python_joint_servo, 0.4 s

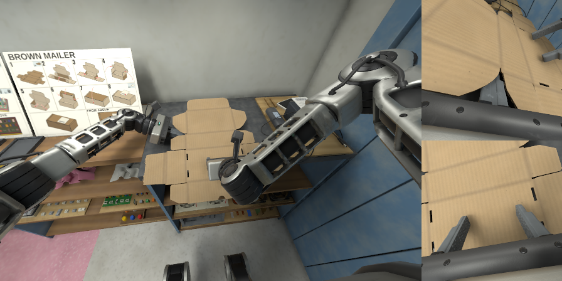R joints 94 23 -126 132 -156 88 -54, 404 -86 843, 76 0 -65, 0 -100 0, 80. L joints 59 26 -66 57 -52 67 -89, 533 32 838, -8 -90 -42, -100 9 0, 0. Torso joints 361. Base. Camera 120 -10 1235, 69 -9 -72, -13 -99 0
right.servo_j([1.635, 0.397, -2.206, 2.303, -2.725, 1.540, -0.946])
right.gripper.move(0.080)
left.servo_j([1.022, 0.447, -1.158, 0.990, -0.905, 1.162, -1.546])
left.gripper.move(0.000)
torso.move(0.361)
base.move(0.000, 0.000, 0.000)

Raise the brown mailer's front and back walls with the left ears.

right.servo_j([1.588, 0.376, -2.244, 2.268, -2.791, 1.547, -0.918])
left.servo_j([1.024, 0.442, -1.158, 0.981, -0.904, 1.167, -1.548])
